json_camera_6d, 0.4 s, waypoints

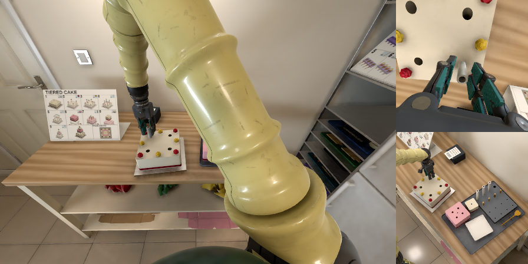R -254 -11 780, 0 79 62, -100 -4 5, 34. Base. Head -37 38. Camera 616, 0 -78 -62
{"arm": {"position": [-0.254, -0.011, 0.780], "rotation": [-0.065, 0.618, -0.784, -0.998, -0.041, 0.051], "gripper": 0.034}, "base": [0.000, 0.000, 0.000], "head": [-0.651, 0.668]}

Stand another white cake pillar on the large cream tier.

{"arm": {"position": [-0.243, -0.061, 0.751], "rotation": [-0.065, 0.618, -0.784, -0.998, -0.041, 0.051], "gripper": 0.034}, "base": [0.000, 0.000, 0.000], "head": [-0.649, 0.668]}
